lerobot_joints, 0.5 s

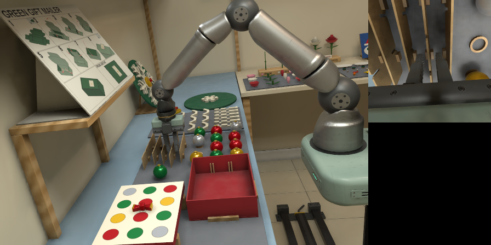R joints 12 39 4 94 -3 47 -97, 592 -94 52, 0 1 -100, -100 1 0, 20. Torso joints 469. Base. Camera 384 972 551, 13 -93 -35, -99 -8 -14
{"j1.pos": 12.5, "j2.pos": 39.0, "j3.pos": 3.7, "j4.pos": 93.5, "j5.pos": -2.7, "j6.pos": 47.4, "j7.pos": -97.1, "grip.pos": 18, "t1.pos": 468.9, "forward.pos": 0.0, "left.pos": 0.0, "turn_left.pos": 0.0}

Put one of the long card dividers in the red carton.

{"j1.pos": 12.5, "j2.pos": 39.0, "j3.pos": 3.7, "j4.pos": 93.5, "j5.pos": -2.7, "j6.pos": 47.4, "j7.pos": -97.1, "grip.pos": 0, "t1.pos": 468.9, "forward.pos": 0.0, "left.pos": 0.0, "turn_left.pos": 0.0}
